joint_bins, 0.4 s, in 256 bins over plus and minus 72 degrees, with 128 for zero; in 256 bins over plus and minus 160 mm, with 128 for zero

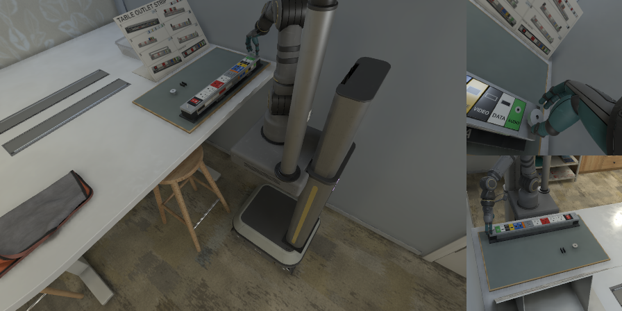R joints 60 4 10 111 30 36 -50, 383 -293 1079, 0 1 -100, 94 -35 0, 36, tips 6 12 105, 18 61 105, 3 60 105. Torso joints 586. Base. Camera -219 618 1607, 42 -48 -77, -80 -59 -6

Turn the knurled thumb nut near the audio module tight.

130 119 124 138 135 131 117 90 129 128 127 128 128 128 128 128 128 128 128 128 128
